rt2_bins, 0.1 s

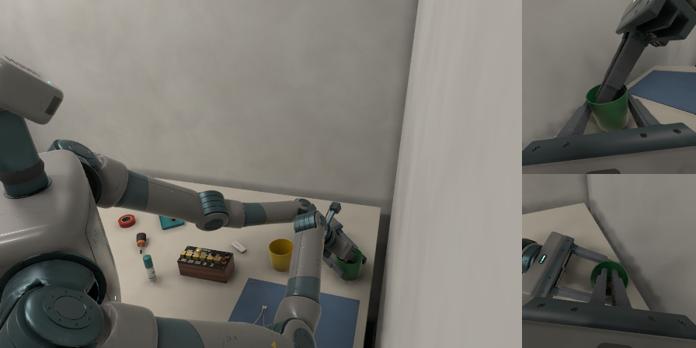R 759 137 845, 61 18 -77, 29 -96 1, 11. L 756 122 820, 19 -95 -23, -98 -18 -8, 76. Base. Camera 232 -633 1679, 28 82 -50, 93 -35 -6

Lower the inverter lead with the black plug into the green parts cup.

0 128 128 127 128 128 128 255 128 128 128 128 128 128 121 128 128 128
